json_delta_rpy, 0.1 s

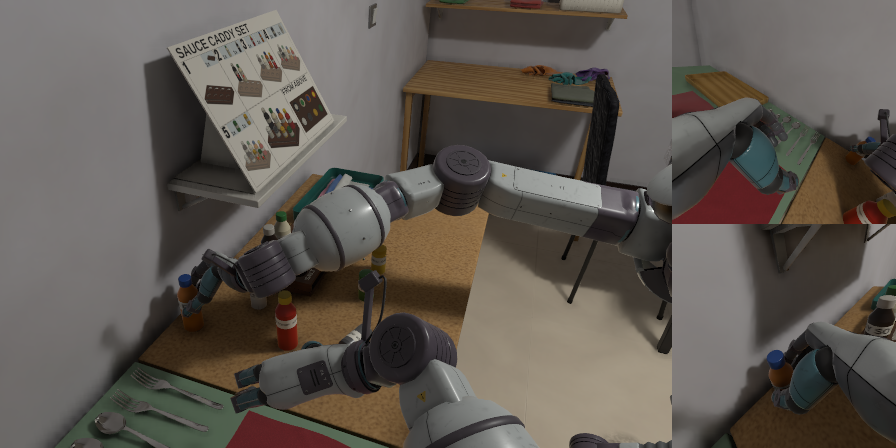R 1056 152 74, 59 34 -74, 50 -87 0, 35, tips 21 29 153, 31 83 155, 6 84 155. L 755 346 180, 54 -46 -70, -64 -77 0, 61, tips 21 -17 154, 30 -98 155, 6 -98 154. Base. Camera 487 792 768, 30 -79 -53, -94 -35 0

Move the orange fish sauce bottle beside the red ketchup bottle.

{"right": {"position": {"x": 0.3, "y": 0.1, "z": 1.3}, "grip": 0.17, "thumb": {"thumb_x": 0.8, "thumb_y": 1.3, "thumb_z": -0.1}}}
